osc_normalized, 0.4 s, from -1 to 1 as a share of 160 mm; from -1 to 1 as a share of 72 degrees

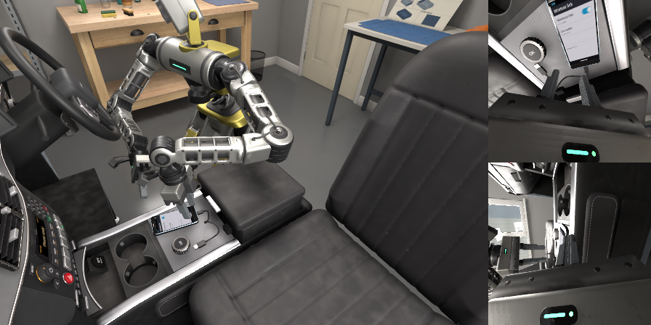R 437 164 91, 48 81 -33, 14 -44 -89, 0. L 396 351 135, -11 17 -98, -84 -54 0, 40. Base. Camera 685 804 751, -58 -50 -65, -66 75 2

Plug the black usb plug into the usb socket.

[-0.046, -0.069, 0.003, 0.000, 0.000, 0.000, 0.45, 0.118, 0.149, 0.061, -0.022, -0.005, -0.549, 0.28, 0.000, 0.000, 0.000]
